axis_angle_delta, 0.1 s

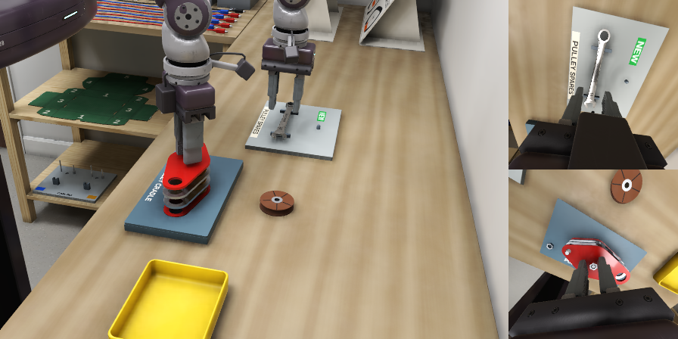R 403 -13 89, -1 0 -100, 72 -69 -1, 22. L 482 271 67, -1 0 -100, 99 10 -1, 38. Base. Camera 725 -704 517, -25 82 -52, 95 32 4

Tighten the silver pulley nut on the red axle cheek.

right position: 0.0 0.0 -0.1; rotation: 0.01 0.01 1.00 17.0
left position: 0.0 0.0 0.0
base: 0.0 0.0 0.0
